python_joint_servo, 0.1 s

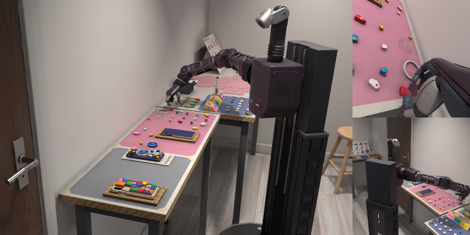R joints 82 98 -108 71 139 -47 -73, 332 -571 849, 0 0 -100, 93 36 0, 17, tips 14 19 91, 14 61 92, 6 36 62, -8 34 55, -18 33 50. Torso joints 626. Base. Camera 799 1363 1500, -23 -91 -34, -97 23 3
arm.servo_j([1.437, 1.716, -1.893, 1.241, 2.427, -0.827, -1.273])
arm.gripper.move(0.017)
arm.move_thumb(0.014, 0.019, 0.091)
arm.move_index(0.014, 0.061, 0.092)
arm.move_middle(0.006, 0.036, 0.062)
arm.move_ring(-0.008, 0.034, 0.055)
arm.move_little(-0.018, 0.033, 0.050)
torso.move(0.626)
base.move(0.000, 0.000, 0.000)

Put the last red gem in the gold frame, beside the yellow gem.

arm.servo_j([1.454, 1.603, -1.931, 1.044, 2.542, -1.041, -1.559])
arm.move_thumb(0.014, 0.018, 0.091)
arm.move_index(0.013, 0.061, 0.091)
arm.move_little(-0.018, 0.033, 0.049)
